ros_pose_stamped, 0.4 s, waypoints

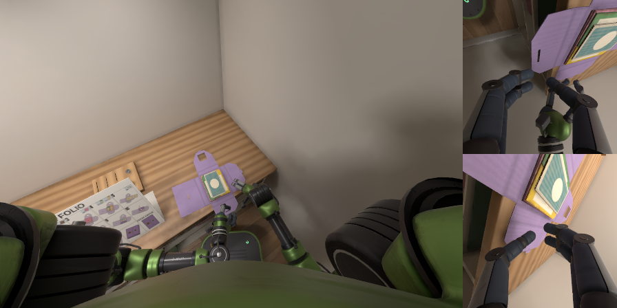R 403 -51 877, 60 55 -58, 18 62 77, 13, tips 0 -15 146, 12 15 147, -12 14 146. L 262 -8 879, 56 -33 -76, 82 37 44, 20, tips 0 19 145, 12 -18 147, -12 -18 147. Base. Camera 100 -4 1667, 53 -3 -85, -6 -100 0
right_pose: {position: {x: 0.4026, y: -0.0515, z: 0.8771}, orientation: {x: 0.214, y: 0.862, z: 0.383, w: 0.253}}
right_gripper: {position: 0.0127}
right_thumb: {thumb_x: 0.0000, thumb_y: -0.0154, thumb_z: 0.1455}
right_index: {index_x: 0.0115, index_y: 0.0146, index_z: 0.1467}
right_middle: {middle_x: -0.0115, middle_y: 0.0143, middle_z: 0.1464}
left_pose: {position: {x: 0.2621, y: -0.0080, z: 0.8790}, orientation: {x: 0.560, y: 0.753, z: 0.037, w: 0.344}}
left_gripper: {position: 0.0199}
left_thumb: {thumb_x: 0.0000, thumb_y: 0.0189, thumb_z: 0.1455}
left_index: {index_x: 0.0115, index_y: -0.0182, index_z: 0.1466}
left_middle: {middle_x: -0.0115, middle_y: -0.0181, middle_z: 0.1467}
base: {forward: 0.0000, left: 0.0000, turn_left: 0.000}

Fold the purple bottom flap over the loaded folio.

right_pose: {position: {x: 0.4028, y: -0.0519, z: 0.8734}, orientation: {x: 0.209, y: 0.862, z: 0.384, w: 0.257}}
right_gripper: {position: 0.0117}
right_thumb: {thumb_x: 0.0000, thumb_y: -0.0144, thumb_z: 0.1451}
right_index: {index_x: 0.0115, index_y: 0.0139, index_z: 0.1462}
right_middle: {middle_x: -0.0115, middle_y: 0.0147, middle_z: 0.1464}
left_pose: {position: {x: 0.2632, y: -0.0069, z: 0.8744}, orientation: {x: 0.558, y: 0.755, z: 0.034, w: 0.343}}
left_thumb: {thumb_x: 0.0000, thumb_y: 0.0185, thumb_z: 0.1455}
left_index: {index_x: 0.0115, index_y: -0.0178, index_z: 0.1466}
left_middle: {middle_x: -0.0115, middle_y: -0.0183, middle_z: 0.1467}
